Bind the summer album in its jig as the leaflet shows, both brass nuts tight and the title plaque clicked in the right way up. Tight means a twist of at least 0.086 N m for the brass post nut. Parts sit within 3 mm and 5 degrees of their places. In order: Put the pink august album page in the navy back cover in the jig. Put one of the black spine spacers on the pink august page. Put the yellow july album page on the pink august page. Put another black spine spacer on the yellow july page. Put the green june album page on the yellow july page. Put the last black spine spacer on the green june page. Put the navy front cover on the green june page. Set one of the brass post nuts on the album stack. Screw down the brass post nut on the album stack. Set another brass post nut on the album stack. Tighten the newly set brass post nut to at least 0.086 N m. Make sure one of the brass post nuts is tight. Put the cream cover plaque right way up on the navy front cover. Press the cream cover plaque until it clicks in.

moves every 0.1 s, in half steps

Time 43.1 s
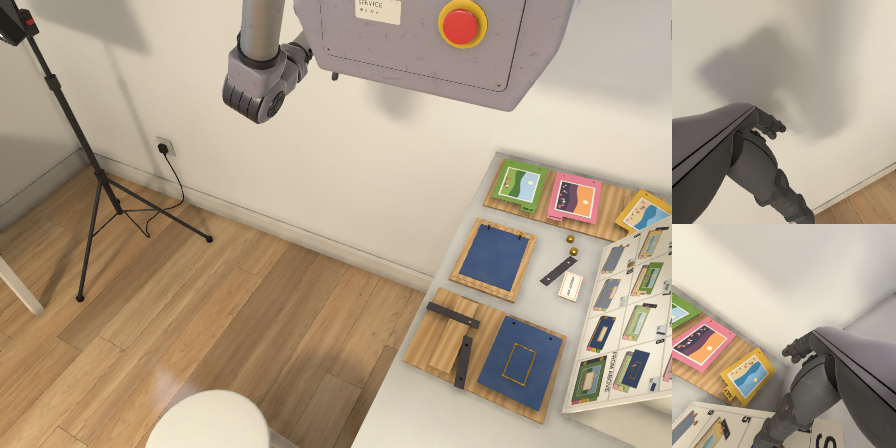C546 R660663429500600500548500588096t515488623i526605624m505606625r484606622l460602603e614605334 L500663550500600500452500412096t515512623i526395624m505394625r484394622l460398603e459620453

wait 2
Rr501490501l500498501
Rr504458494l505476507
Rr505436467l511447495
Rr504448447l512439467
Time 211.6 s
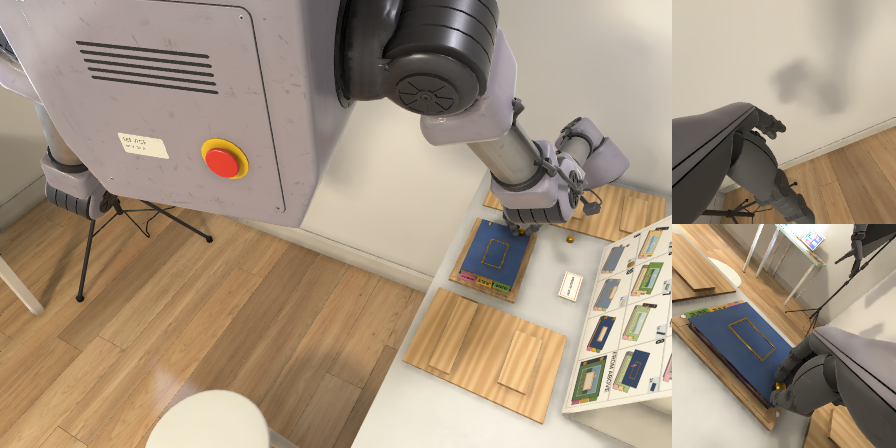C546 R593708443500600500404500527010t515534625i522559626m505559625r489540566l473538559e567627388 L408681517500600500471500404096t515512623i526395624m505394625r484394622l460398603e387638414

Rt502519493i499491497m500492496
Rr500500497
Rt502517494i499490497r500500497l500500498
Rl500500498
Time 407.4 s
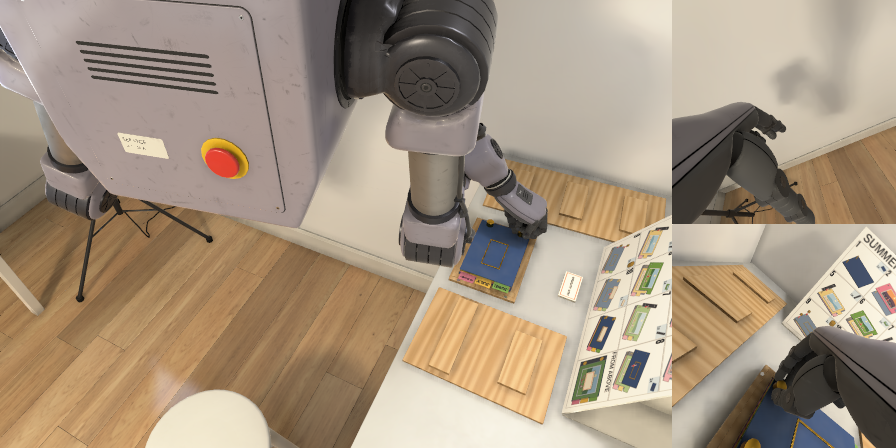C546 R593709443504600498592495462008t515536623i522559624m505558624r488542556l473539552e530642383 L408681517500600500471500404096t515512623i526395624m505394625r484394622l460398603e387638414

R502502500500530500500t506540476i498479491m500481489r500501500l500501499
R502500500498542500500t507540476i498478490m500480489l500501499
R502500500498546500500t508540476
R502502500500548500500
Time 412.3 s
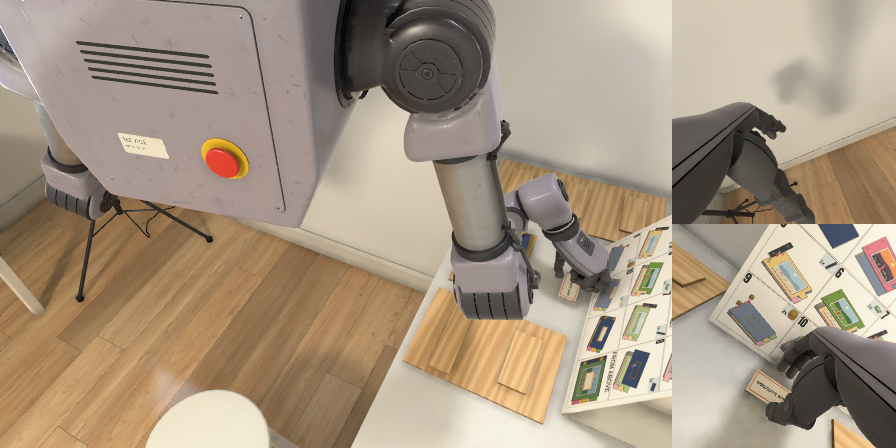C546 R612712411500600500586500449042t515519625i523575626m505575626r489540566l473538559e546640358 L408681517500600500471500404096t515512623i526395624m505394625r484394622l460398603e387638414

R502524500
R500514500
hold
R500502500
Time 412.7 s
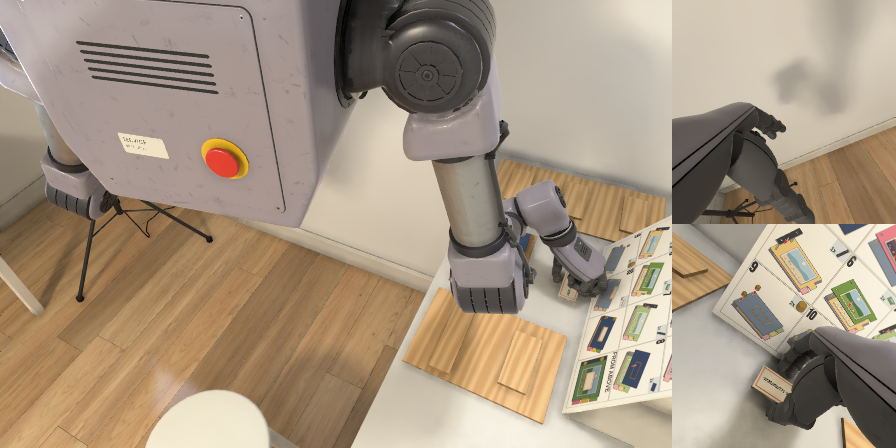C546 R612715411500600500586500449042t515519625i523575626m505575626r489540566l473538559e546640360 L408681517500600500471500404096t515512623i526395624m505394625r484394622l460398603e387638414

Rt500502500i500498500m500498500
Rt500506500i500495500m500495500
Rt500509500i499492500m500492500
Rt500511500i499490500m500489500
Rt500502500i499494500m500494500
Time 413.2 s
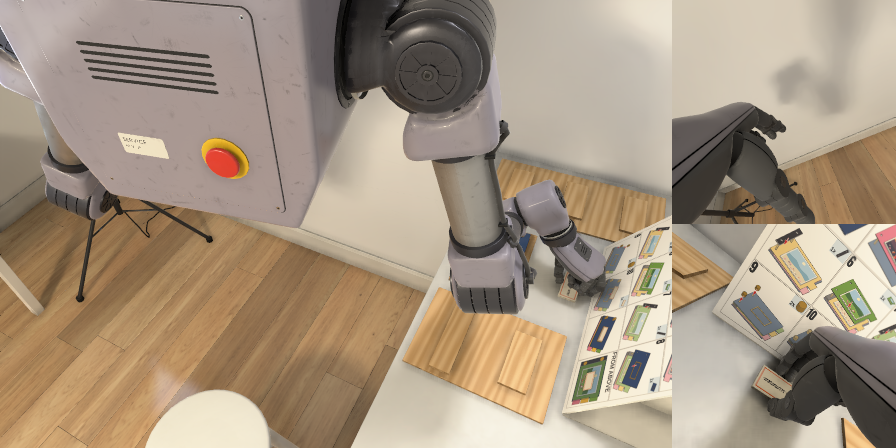C546 R612715411500600500586500449031t515524625i523570626m505570626r489540566l473538559e546640360 L408681517500600500471500404096t515512623i526395624m505394625r484394622l460398603e387638414

Rt501504499i500498499m500498499
Rt501509497i500498498m500498497r500500498l500500498
Ri500498499m500498498r500500497
Rt501511498i500495499m500495498l500500497
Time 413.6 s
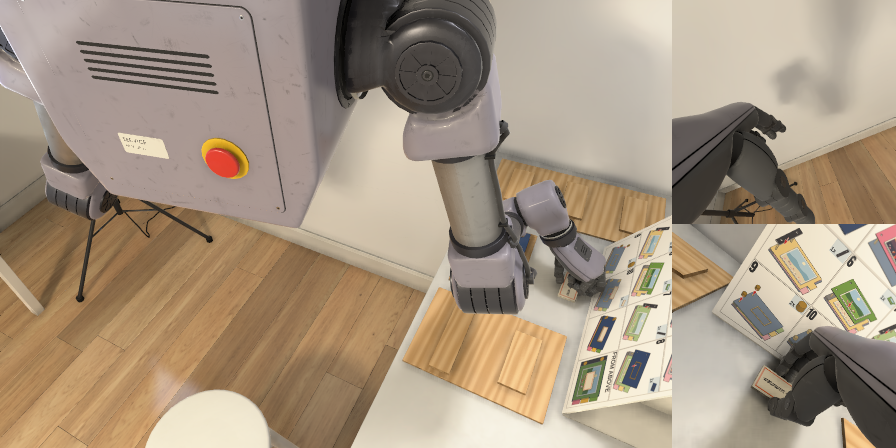C546 R612715411500600500586500449029t515525624i522569625m505569625r489540564l473538558e546640360 L408681517500600500471500404096t515512623i526395624m505394625r484394622l460398603e387638414

Rm500494499r500500497
hold
Rt501509498r500501498l500501499
R500500498
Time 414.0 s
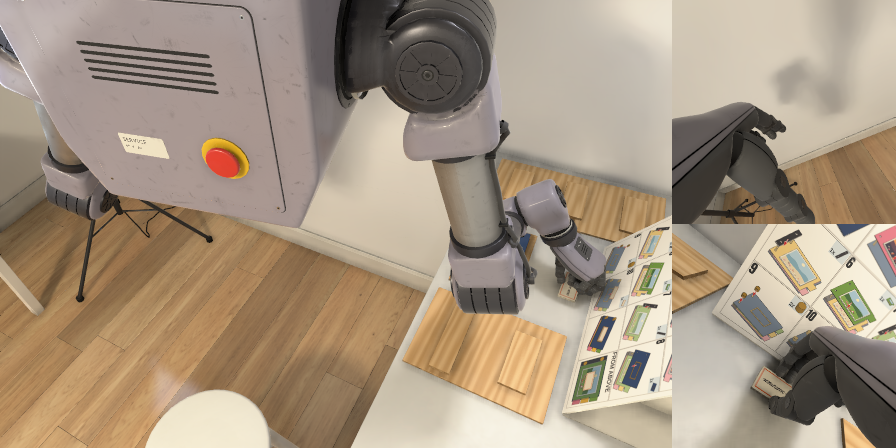C546 R612715411500600500586500449024t515527624i522566625m505566625r489540561l473538556e546640360 L408681517500600500471500404096t515512623i526395624m505394625r484394622l460398603e387638414

R500498498
R498492498
R498482500t501506499i500498500m500496499r500500499l500500499
R500474502t501507499i500498500r500500498l500501498
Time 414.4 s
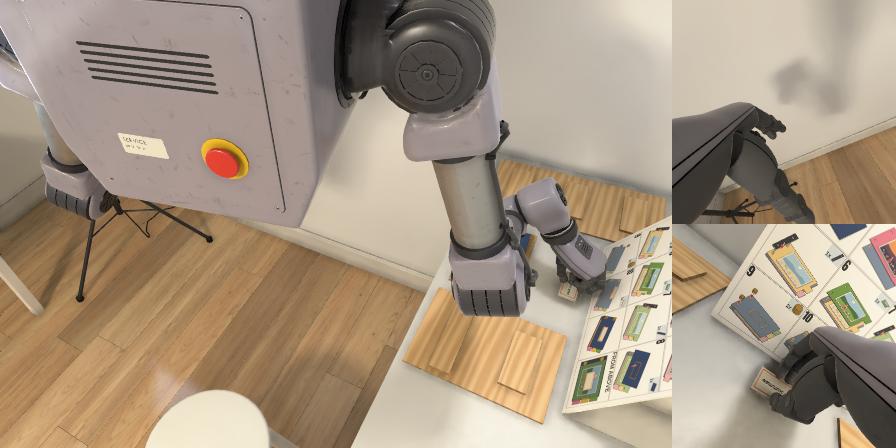C546 R612713411500600500586500449020t515530623i522564624m505566625r488541561l473538555e546640358 L408681517500600500471500404096t515512623i526395624m505394625r484394622l460398603e387638414

R502468500t501508498i500497499m500495498r500501498
R500464500t501509498m500494498r500501498l500501498
R500462500t501510497i500498499r500501498
R498470502500494500500m500493497r500501498l500501498
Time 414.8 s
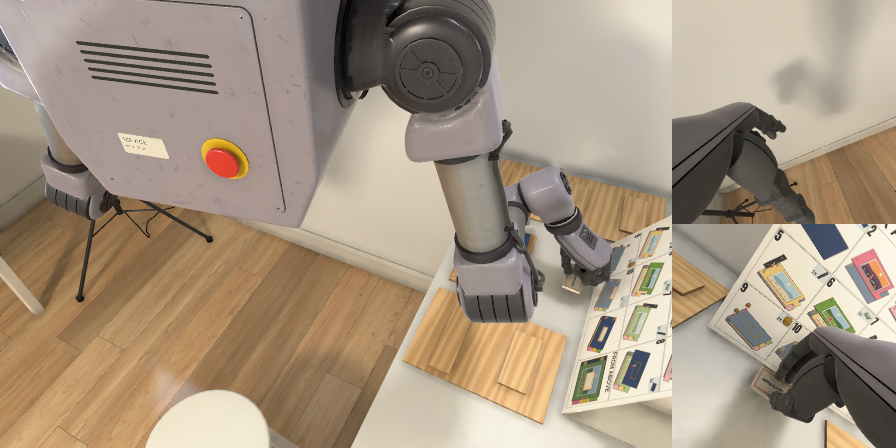C546 R612705411500600500586500449017t516531624i522561623m505567626r488542558l472540553e547639355 L408681517500600500471500404096t515512623i526395624m505394625r484394622l460398603e387638414

R494484503500484500500i500499500
R487494506500470500500r500500499
R483494508500458500500r500500499l500500499
R479492509500450500500
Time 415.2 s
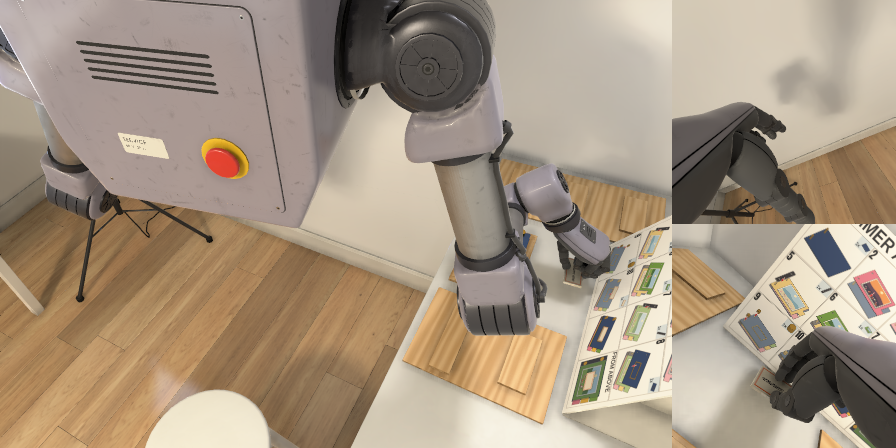C546 R610703412500600500593500464017t516532623i522560623m505568626r488543557l472540551e546639350 L408681517500600500471500404096t515512623i526395624m505394625r484394622l460398603e387638414

R479492509500446500500
R479492511500444500500
R477492511500442500500
R477492511502444502500
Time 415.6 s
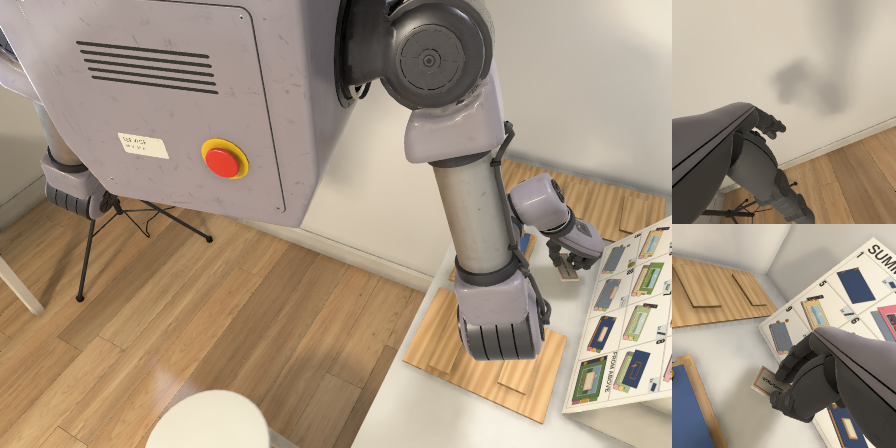C546 R606701414500600499600500503017t516532623i522560623m505568626r488543556l472540551e544637340 L408681517500600500471500404096t515512623i526395624m505394625r484394622l460398603e387638414

R477492511502444502500
R479494511502444500500
R479496511500446500500
R479496511500446502500
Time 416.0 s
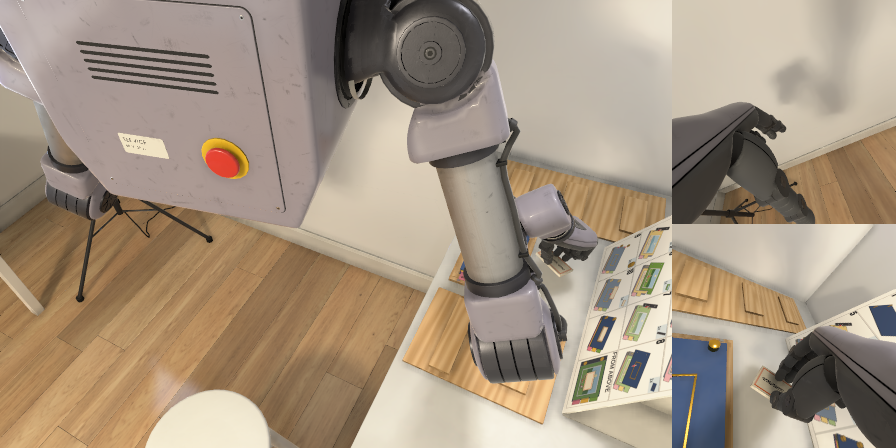C546 R600700417500600499588500548017t516532623i522560623m505568626r488543556l472540551e546633332 L408681517500600500471500404096t515512623i526395624m505394625r484394622l460398603e387638414

R477494511500444502500
R479496511502444500500
R477498511502444500500
R477498511500444502500
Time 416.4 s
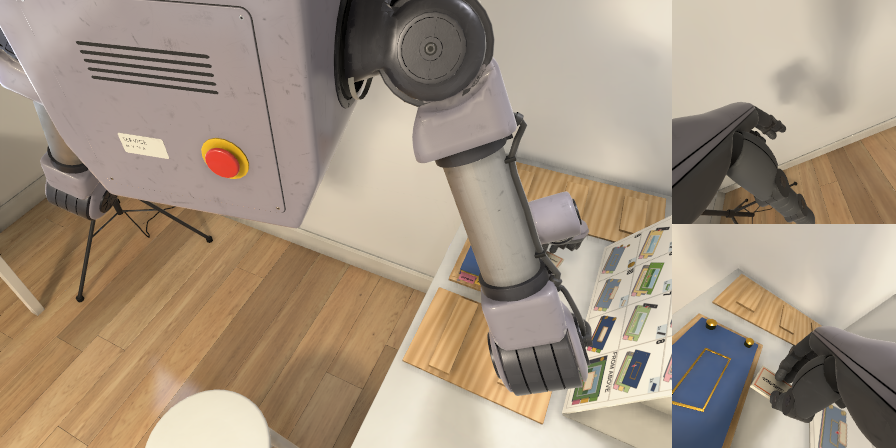C546 R596699419501600500565500576017t516532623i522560623m505568626r488543556l472540551e551629327 L408681517500600500471500404096t515512623i526395624m505394625r484394622l460398603e387638414

R477496511500442502500
R479498511500444500500
R479500511500444500500
R477500511500444502500
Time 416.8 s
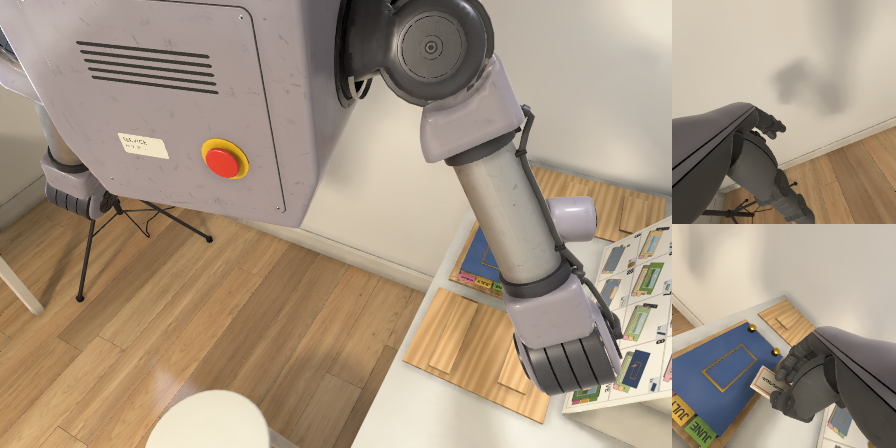C546 R590699421500600500523500597017t516532623i522560623m505568626r488543556l472540551e558625326 L408681517500600500471500404096t515512623i526395624m505394625r484394622l460398603e387638414

R480498513500444502500
R480500513500442500500
R479502511500444500500
R477502511500444502500
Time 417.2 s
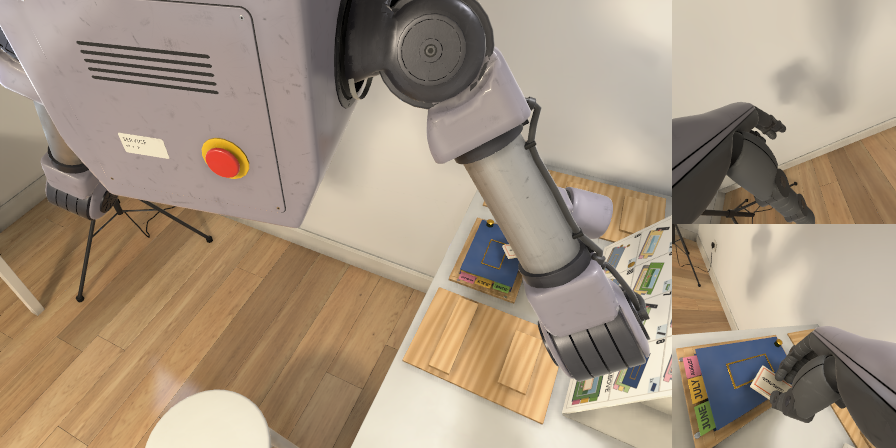C546 R586699424501600501482500598017t516532623i522560623m505568626r488543556l472540551e564623329 L408681517500600500471500404096t515512623i526395624m505394625r484394622l460398603e387638414

R477502511498442502500
R479502511498442500500
R477504511498442500500
R477506511498444502500
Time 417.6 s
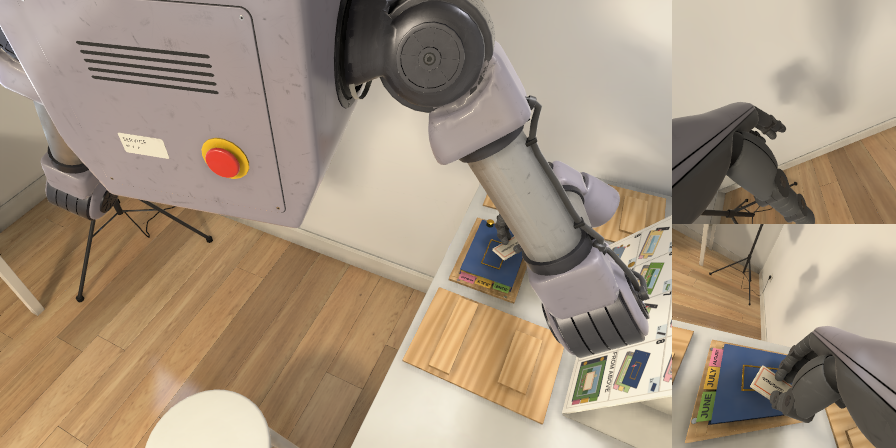C546 R581700426501600500443500582017t516532623i522560623m505568626r488543556l472540551e567625337 L408681517500600500471500404096t515512623i526395624m505394625r484394622l460398603e387638414

R477506511500444502500
R481504511500450500500
R483504508500458500500
R489504506498468500500
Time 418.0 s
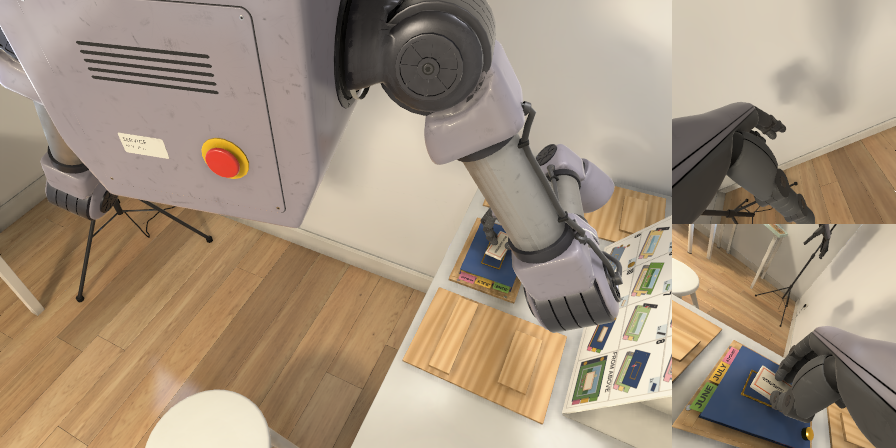C546 R577701428500600501418500557017t516532623i522560623m505568626r488543556l472540551e565630347 L408681517500600500471500404096t515512623i526395624m505394625r484394622l460398603e387638414

R493502505498478500500
R496500503500488500500
hold
hold
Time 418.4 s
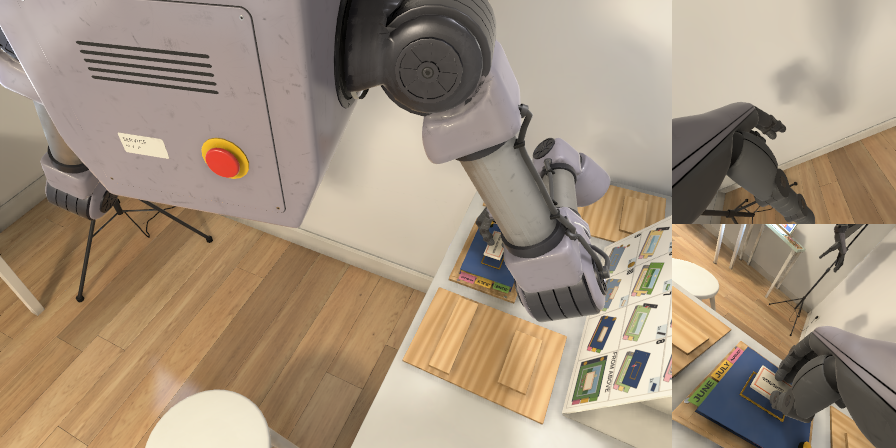C546 R576701429500600500412500547017t516532623i522560623m505568626r488543556l472540551e564631351 L408681517500600500471500404096t515512623i526395624m505394625r484394622l460398603e387638414

hold
R500506502498500502500
R502510500499500504500
R502514500501500504500
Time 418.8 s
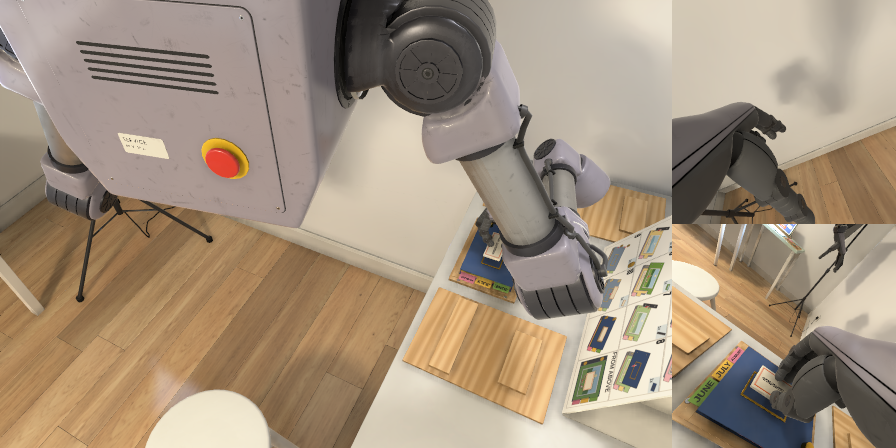C546 R576702429498600500412498547017t516532623i522560623m505568626r488543556l472540551e564631352 L408681517500600500471500404096t515512623i526395624m505394625r484394622l460398603e387638414

R504518499501498506500
R502518500501498506500
R502514502501498506500
R502512500499498504500
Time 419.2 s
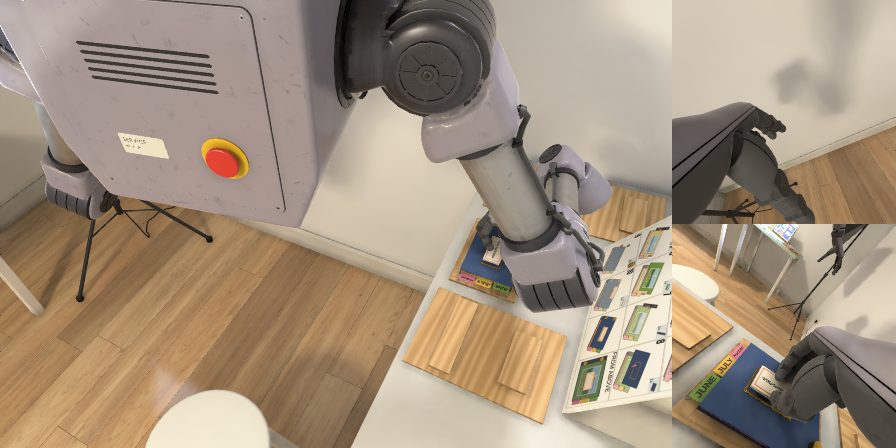C546 R576706429494600500411495546017t516532623i522560623m505568626r488543556l472540551e564632355 L408681517500600500471500404096t515512623i526395624m505394625r484394622l460398603e387638414

R500510500499498504500
R500506500
R500504500
R500504500
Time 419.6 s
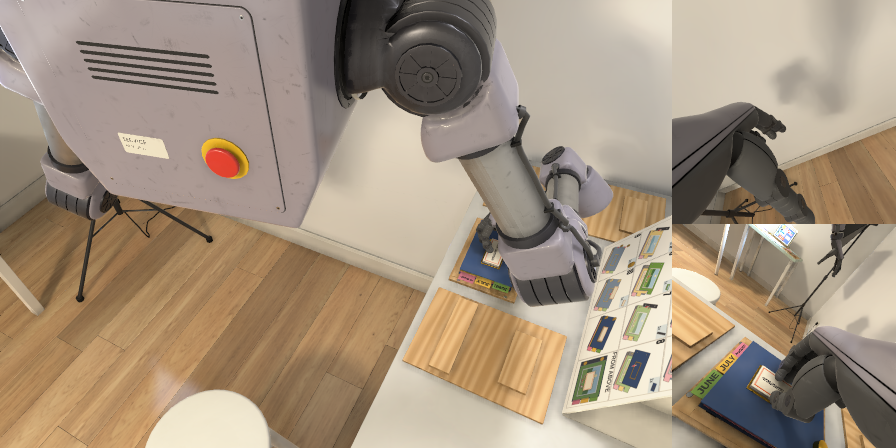C546 R576707429492600500411493545017t516532623i522560623m505568626r488543556l472540551e564632357 L408681517500600500471500404096t515512623i526395624m505394625r484394622l460398603e387638414

R500504500
hold
hold
R500504498
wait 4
R500500500
hold
